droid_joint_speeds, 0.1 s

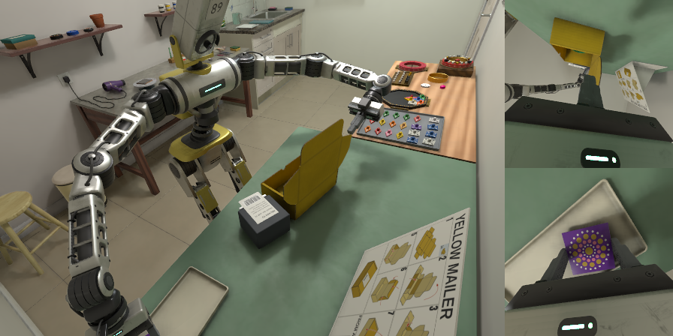R joints 83 60 -109 38 113 -53 -16, 526 -615 25, 34 -6 -94, -18 -98 0, 78. L joints 81 51 -87 55 148 -87 85, 528 265 164, -4 -87 -50, 100 -5 0, 0. Torso joints 395. Base. Camera 875 -536 672, -59 52 -62, 72 69 -10

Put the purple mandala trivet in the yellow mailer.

[0.59, 0.09, -0.52, 0.22, 0.08, -0.14, 0.12, 0.38, 0.00, -0.02, 0.00, -0.02, 0.00, -0.01, -0.01, 1.00, 0.001, 0.000, 0.000, 0.00]
